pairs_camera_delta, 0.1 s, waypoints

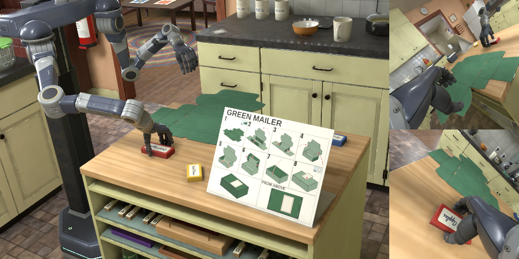R -144 71 1779, 9 88 46, 52 -44 73, 67, tips 15 8 124, 21 90 126, 4 91 125, -12 91 122, -28 92 108. L -39 -272 2163, 25 97 6, -33 2 94, 52, tips 15 -13 124, 21 -80 126, 4 -80 125, -12 -81 122, -27 -83 110. Base. Camera 885, -9 -88 -46

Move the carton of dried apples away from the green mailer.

R: position x=+0 y=-1 z=+0 rotation rx=-0.1 ry=+0.4 rz=-0.4 grip=+5 thumb thumb_x=+0 thumb_y=-5 thumb_z=+0 index index_x=+0 index_y=+1 index_z=+0 middle middle_x=+0 middle_y=+0 middle_z=+0 ring ring_x=+0 ring_y=+0 ring_z=+0 little little_x=+0 little_y=+1 little_z=+0 | L: position x=-1 y=+0 z=+0 grip=-1 thumb thumb_x=+0 thumb_y=+0 thumb_z=+0 index index_x=+0 index_y=+0 index_z=+0 middle middle_x=+0 middle_y=-1 middle_z=+0 ring ring_x=+0 ring_y=+0 ring_z=+0 little little_x=+0 little_y=+0 little_z=+0 | base forward=+0 left=+0 turn_left=+0.0
